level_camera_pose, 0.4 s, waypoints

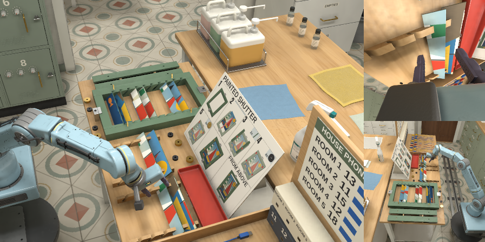R -87 1075 841, 40 91 14, 86 -42 30, 57. Base. Camera 1968, 1 67 74, 100 -2 0
R478769460540591514586458530057 B500500500

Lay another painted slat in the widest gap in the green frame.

R483774449540591513585458530057
